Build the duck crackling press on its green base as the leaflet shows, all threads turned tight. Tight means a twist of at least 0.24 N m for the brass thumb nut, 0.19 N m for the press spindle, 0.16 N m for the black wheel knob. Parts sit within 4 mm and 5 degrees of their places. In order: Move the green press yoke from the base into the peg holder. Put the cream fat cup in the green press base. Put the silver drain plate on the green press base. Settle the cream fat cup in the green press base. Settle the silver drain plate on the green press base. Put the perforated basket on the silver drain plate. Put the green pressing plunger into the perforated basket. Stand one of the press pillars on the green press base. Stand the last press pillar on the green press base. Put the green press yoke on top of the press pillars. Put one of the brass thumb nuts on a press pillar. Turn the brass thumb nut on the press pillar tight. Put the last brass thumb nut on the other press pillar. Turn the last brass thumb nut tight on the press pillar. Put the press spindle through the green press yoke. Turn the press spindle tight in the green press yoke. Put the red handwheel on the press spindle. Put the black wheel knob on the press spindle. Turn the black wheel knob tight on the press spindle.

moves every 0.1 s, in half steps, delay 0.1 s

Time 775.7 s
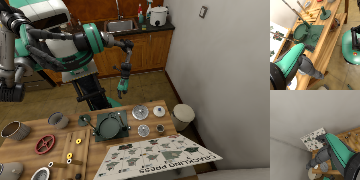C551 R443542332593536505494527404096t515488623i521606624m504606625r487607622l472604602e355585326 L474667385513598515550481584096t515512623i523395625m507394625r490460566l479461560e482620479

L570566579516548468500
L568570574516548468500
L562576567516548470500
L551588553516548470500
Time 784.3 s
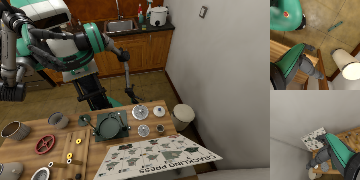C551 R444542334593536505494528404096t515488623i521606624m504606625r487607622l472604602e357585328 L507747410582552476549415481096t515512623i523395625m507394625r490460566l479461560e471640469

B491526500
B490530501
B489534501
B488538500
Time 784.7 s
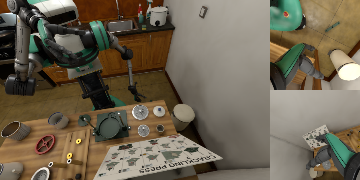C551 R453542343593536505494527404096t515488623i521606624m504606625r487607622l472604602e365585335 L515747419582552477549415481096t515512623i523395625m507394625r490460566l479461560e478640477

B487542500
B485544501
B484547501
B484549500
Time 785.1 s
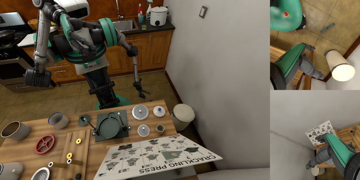C551 R467542355593536505494528404096t515488623i521606624m504606625r487607622l472604602e378585347 L529747432582553477549415481096t515512623i523395625m507394625r490460566l479461560e491640489

B484550500
B483549500
B483549501
B484549501
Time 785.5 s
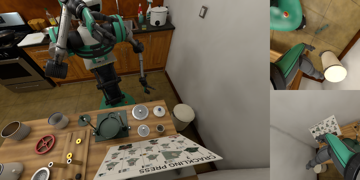C551 R483542371593536505494527404096t515488623i521606624m504606625r487607622l472604602e393585362 L545748447582553477549415481096t515512623i523395625m507394625r490460566l479461560e506640504

B485548500
B485546500
B485544501
B486541501
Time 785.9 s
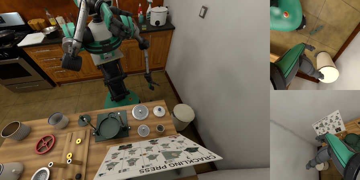C551 R498542385593536505495527404096t515488623i521606624m504606625r487607622l472604602e408585377 L560748462582553477549415481096t515512623i523395625m507394625r490460566l479461560e522640519

B488537500
B489533500
B491528500
B492523500
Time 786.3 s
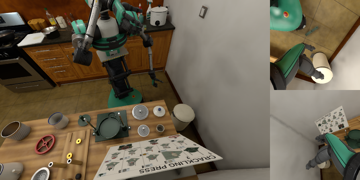C551 R509542397593536505495527404096t515488623i521606624m504606625r487607622l472604602e421585388 L571748473582553477549415482096t515512623i523395625m507394625r490460566l479461560e533640531

B494519500
B495514500
B497508500
hold
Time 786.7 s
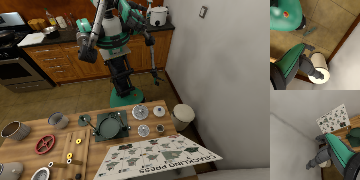C551 R515542402593536505495527404096t515488623i521606624m504606625r487607622l472604602e427585394 L576748478582553477549415482096t515512623i523395625m507394625r490460566l479461560e540640537

hold
hold
hold
hold
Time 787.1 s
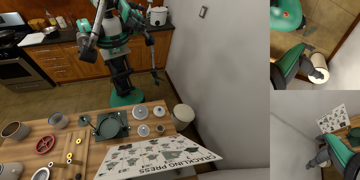C551 R514542401593536505495528404096t515488623i521606624m504606625r487607622l472604602e427585395 L576747478582552477549415481096t515512623i523395625m507394625r490460566l479461560e540640537

hold
hold
hold
hold
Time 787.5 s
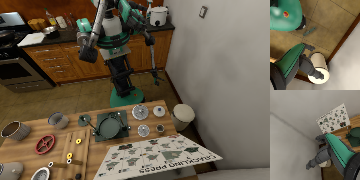C551 R515542402593536505495527404096t515488623i521606624m504606625r487607622l472604602e427585395 L576747478582552477549415481096t515512623i523395625m507394625r490460566l479461560e540640537

hold
R500504500 L500504500
R500512500e512520503 L499512502e505508498
R501522498e521536503 L499520502e510516498
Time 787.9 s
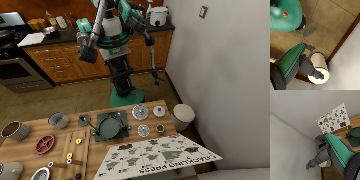C551 R515542402593536505495527404096t515488623i521606624m504606625r487607622l472604602e427585395 L576748478582552477549415481096t515512623i523395625m507394625r490460566l479461560e540640537

R503532497e523544502 L499528502e514526498
R503536497e522548499 L500536500e512532497
R501544498e522556499 L500544500e511540494
R500552500e522562499 L499550502502500501500e508544492
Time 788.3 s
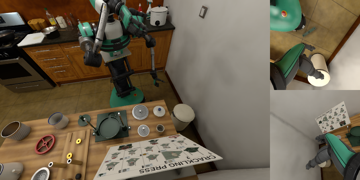C551 R515550401593536505495528404096t515488623i521606624m504606625r487607622l472604602e431594395 L576755479582552477549415481096t515512623i523395625m507394625r490460566l479461560e542645536

R500554500502500501500e521564498 L499554502e507546490
R501548498e519556496 L499550502e508542492
R501542498e519550496 L500542500e510540498
R500544500e519552496 L499542502e510540498
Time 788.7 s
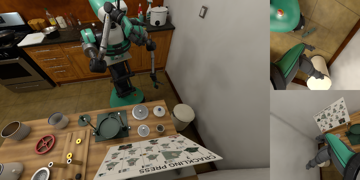C551 R515561401593537506495529404096t515488623i521606624m504606625r487607622l472604602e435607395 L576766479582553477550415481096t515512623i523395625m507394625r490460566l479461560e543654534

R500544500e518550493 L499542502e510540498
R500542500e518548493 L500544500e510540498
R501544498e512544488 L500544500e508542497
R501542498e504536482 L499542502e510540498
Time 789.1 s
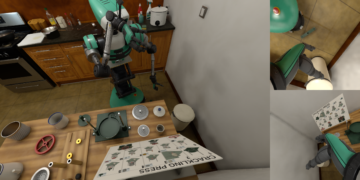C551 R515570401593537506495529404096t515488623i521606624m504606625r487607622l472604602e439617393 L576775479582553477550415481096t515512623i523395625m507394625r490460566l479461560e545662534

R500544500e495532476 L499542502e511540496
R500542500e494530475 L500542500e511540496
R500546500e494530475 L500546500e509542495
R500544500e495528476 L500544500e511540496
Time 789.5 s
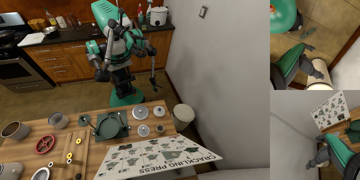C551 R515579400593537505494528404096t515488623i521606624m504606625r487607622l472604602e439625389 L576784480582553477549415481096t515512623i523395625m507394625r490460566l479461560e547671533

R500540500e497528477 L500540500502500501500e512540497
R500540500e497526477 L500540500e512540497
R500546500e494528475 L497546501e511542496
R500544500e497528477 L500544500e512540497
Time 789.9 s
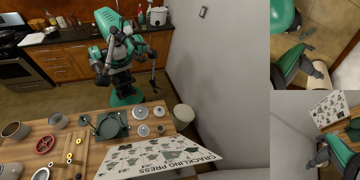C551 R516589400593537505494528404096t515488623i521606624m504606625r487607622l472604602e438630384 L576794480582554478550416480096t515512623i523395625m507394625r490460566l479461560e550679532

R498540499e499528478 L501540498e514540498
R498544499e497528477 L502544501e512542497
R500544500e497528477 L500546500e513542495
R500544500e498526479 L500544500e513540495
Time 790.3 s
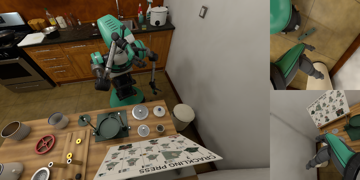C551 R515598400593537505494528404096t515488623i521606624m504606625r487607622l472604602e437636379 L576803480582553478550416480096t515512623i523395625m507394625r490460566l479461560e552688531

R499540502e500526480 L500540500e515538496
R499540502e500526480 L500540500e515538496
R499540502e499524482 L501540498e516538494
R499540502e499524482 L501540498498500499500e514538493
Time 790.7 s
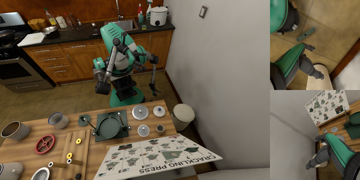C551 R515607400593537505494528404096t515488623i521606624m504606625r487607622l472604602e437642375 L576812480582553478550416480096t515512623i523395625m507394625r490460566l479461560e555697530

R498536504e500522485 L501538498e516536494
R498530504e502522486 L501534498e518534493
R497524503e507518490 L502526496e523528493
R496514505e503512493 L502516496498500499500e518518495
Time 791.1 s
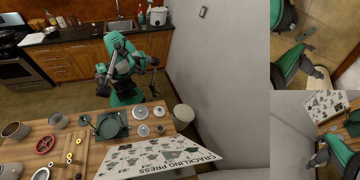C551 R515614401593537505494528404096t515488623i521606624m504606625r487607622l472604602e437646372 L576819479582553478550415481096t515512623i523395625m507394625r490460566l479461560e559704529

R498504505498500499500 L502508496e511508496
R497496507
L499502502
hold
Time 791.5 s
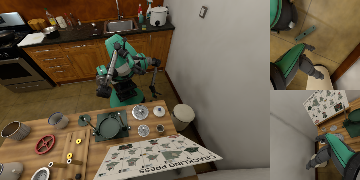C551 R514615402593537505494527404096t515488623i521606624m504606625r487607622l472604602e438647371 L576821478582552477549415482096t515512623i523395625m507394625r490460566l479461560e562706528

hold
hold
hold
hold
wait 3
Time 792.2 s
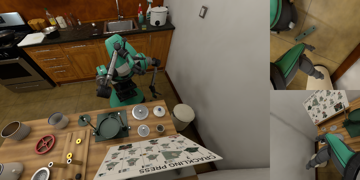C551 R515615402593537505494527404096t515488623i521606624m504606625r487607622l472604602e438647371 L576821478582553477549415481096t515512623i523395625m507394625r490460566l479461560e561706528

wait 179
Li499492497m497487497r500502504
Li499493497m498485496r499499508
Li499493497m498485495r498499508
Li500493497m500485494r498498508
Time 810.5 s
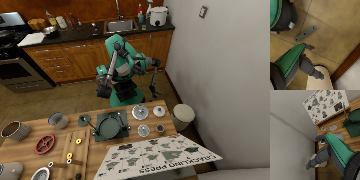C551 R515615402593537505494527404096t515488623i521606624m504606625r487607622l472604602e438647371 L576821478582553477549415481096t515512623i523391623m505384623r490461570l479461560e561706528

Lm500485493r499497508
Li501493496m500486492r500496508
Li501493496m500489493r500496508
Lm500492495r500495508
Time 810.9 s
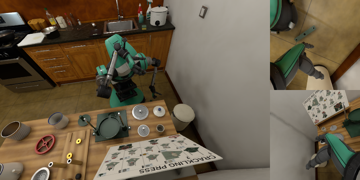C551 R515615402593537505494527404096t515488623i521606624m504606625r487607622l472604602e438647371 L576821478582553477549415481096t515512623i523384620m504366615r489457581l479461560e561706528

Li500494496r500494508
Li500494496m500496498r500494508
Lm500496498r500493507
Li500494496r500492507
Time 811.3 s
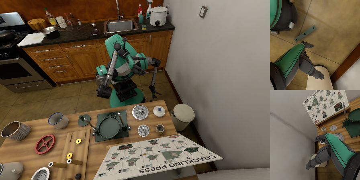C551 R515615402593537505494527404096t515488623i521606624m504606625r487607622l472604602e438647371 L576821478582553477549415481096t515512623i523381618m504357609r488450591l479461560e561706528

L498500499m500496498r500492507
L491512496500502500500m500496497r500491506
L485526495m500496497r500490506
L479540493499504502500m500496496r499490505
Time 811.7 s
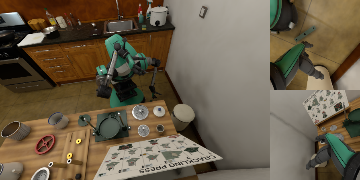C551 R515615402593537505494527404096t515488623i521606624m504606625r487607622l472604602e438647371 L576822478582553477549415481096t515512623i523379617m504352606r489441600l479461560e561707528

L476550494499506502500r499489505
L477556492497506501500m500497498r499489504
L475556493497506501500r500488503
L476556494499506502500r500488503
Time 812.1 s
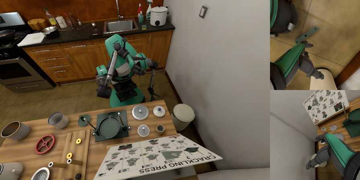C551 R515615402593537505494527404096t515488623i521606624m504606625r487607622l472604602e438647371 L571832477581553474549415480096t515512623i523379617m504347602r488427607l479461560e554716526

L476556494499508502500m500500499r500489502
L476556494m500499498r499492502
L476554494499506502500m500497497r500494502
L478548495499506502500m500495494r500496502
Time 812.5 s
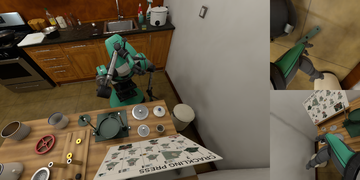C551 R515615402593537505494527404096t515488623i521606624m504606625r487607622l472604602e438647371 L566844475579553470548415479096t515512623i523379617m504348604r487413610l479461560e546725521

L482540496m500497496r500496502
L486530496500504500500m500501501r500496502
L491520496r500496502
Lm500502502r500496502
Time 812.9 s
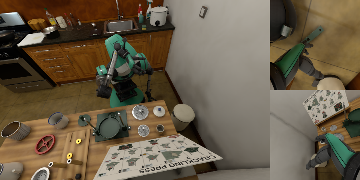C551 R515615402593537505494527404096t515488623i521606624m504606625r487607622l472604602e438647371 L563853474578553467548415477096t515512623i523379617m504344599r487407613l479461560e540731516

L497502501r500496502
Lm500501501r500495501
Lr499495501
Lr499495501
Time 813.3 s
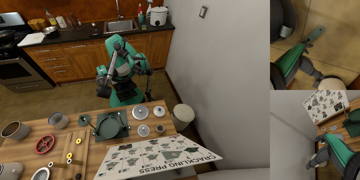C551 R515615402593537505494527404096t515488623i521606624m504606625r487607622l472604602e438647371 L562854474578553466548415477096t515512623i523379617m504346602r487402615l479461560e539731515

Lr500496501
Lr500495501
Lr500495500
Li501494496m500507507r501506504
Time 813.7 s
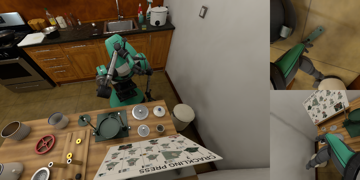C551 R515615402593537505494527404096t515488623i521606624m504606625r487607622l472604602e438647371 L562854474578553466548415477096t515512623i523379617m504347602r487394616l479461560e539731515

Li502494496m500513512r501505504
Li502494496m500513511r501506504
Li502494496m500512509r500500502
Li501495496m500509506r500498501
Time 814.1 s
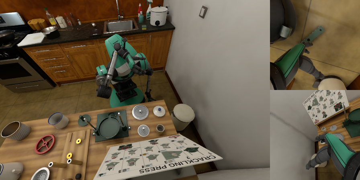C551 R515615402593537505494527404096t515488623i521606624m504606625r487607622l472604602e438647371 L562854474578553466548415477096t515512623i524373613m504360614r488399621l479461560e539731515

Li501495495m500508504
Li501495495m500506502
Lm500505501
Li501495495m500502501
Li500495495
Li500495495
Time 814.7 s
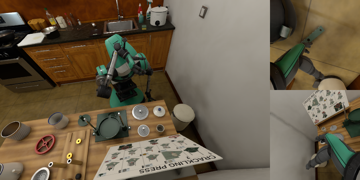C551 R515615402593537505494527404096t515488623i521606624m504606625r487607622l472604602e438647371 L562854474578553467548415477096t515512623i526369610m504371620r487397621l479461560e539731515

Li500495495
Li501495495
L500500500499498502500i501495495
L500506504497488501500i501495495
L500512509493478501500i500495495
L497520516490464502500i500495495
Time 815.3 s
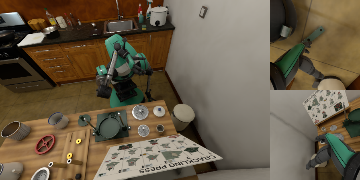C551 R515615402593537505494527404096t515488623i521606624m504606625r487607622l472604602e438647371 L562855474579553469549415479096t515512623i526366607m504371620r487397621l479461560e539732515

L499524522490454502500i500495495
L499526522488450503500i501495495
L500526520488452503500i501495495
L501522518488456503500i501495495
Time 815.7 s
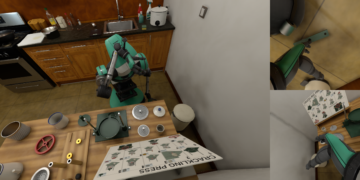C551 R515615402593537505494527404096t515488623i521606624m504606625r487607622l472604602e438647371 L562859479584553489553416501096t515512623i526362604m504371620r487397621l479461560e532735512

L501518513490464502500i500496495
L500514511493474501500i500496495
L499510508496482500500i500496494
L499504506497490501500
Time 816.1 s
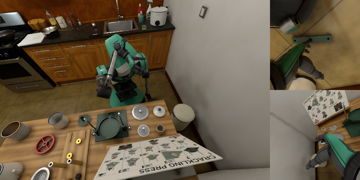C551 R515615402593537505494527404096t515488623i521606624m504606625r487607622l472604602e438647371 L562864483584554508552417521096t515512623i526358600m504371620r487397621l479461560e528738508

Li501496495
hold
hold
Li500500499
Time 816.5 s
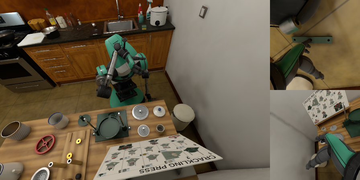C551 R515615402593537505494527404096t515488623i521606624m504606625r487607622l472604602e438647371 L562864484583555511551418525096t515512623i527355595m504371620r487397621l479461560e527738508

Li500501501
Li500502502
Li500502502
Lm500492496
hold
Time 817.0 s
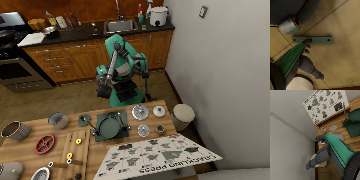C551 R515615402593537505494527404096t515488623i521606624m504606625r487607622l472604602e438647371 L562864484583555511551418525096t515512623i527356596m504371620r487397621l479461560e527738508

hold
hold
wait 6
L500500500500496500500
L501502503498492499500
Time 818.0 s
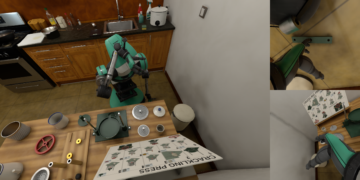C551 R515615402593537505494527404096t515488623i521606624m504606625r487607622l472604602e438647371 L562864484583555511551418525096t515512623i527357597m504363616r487397621l479461560e527738508

L500504504498486499500
L499504506496484498500
L499504506496484498500
L498504505498486499500
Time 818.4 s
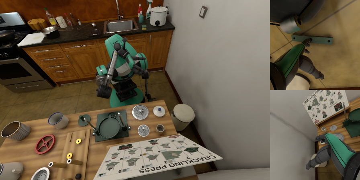C551 R515615402593537505494527404096t515488623i521606624m504606625r487607622l472604602e438647371 L562865485582555517548418530096t515512623i527357597m504363616r487397621l479461560e526739506

L498502504498490499500
L500500504498494499500
hold
hold
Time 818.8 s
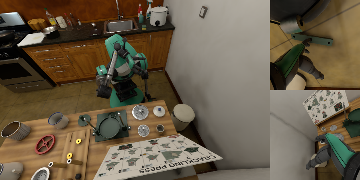C551 R515615402593537505494527404096t515488623i521606624m504606625r487607622l472604602e438647371 L562866486581554522545418535096t515512623i527357597m504363616r487397621l479461560e525739505

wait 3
L501502503
L501506503
L501508503
L502510501
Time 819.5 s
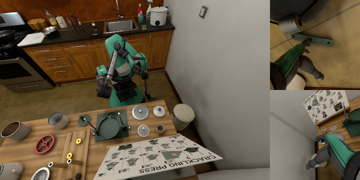C551 R515615402593537505494527404096t515488623i521606624m504606625r487607622l472604602e438647371 L562866486581554522545418535096t515512623i527357597m504363616r487397621l479461560e525739505

L500510500
L500510500
L500510500
L501512498
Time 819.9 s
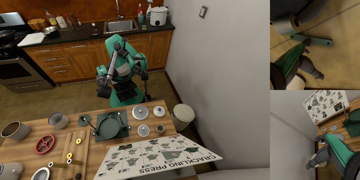C551 R515615402593537505494527404096t515488623i521606624m504606625r487607622l472604602e438647371 L562868487581554522545418535096t515512623i527357597m504363616r487397621l479461560e524740500

L500512500
L500510500
L499508502
hold
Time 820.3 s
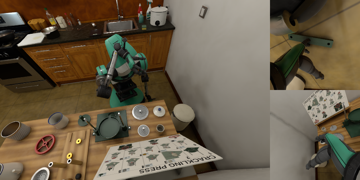C551 R515615402593537505494527404096t515488623i521606624m504606625r487607622l472604602e438647371 L562871486581554522545418535096t515512623i527357596m503364617r487397621l479461560e524742494

Lm502498497
Li499500500m504497496
Li499501502m505495495
Li499502503m506492494
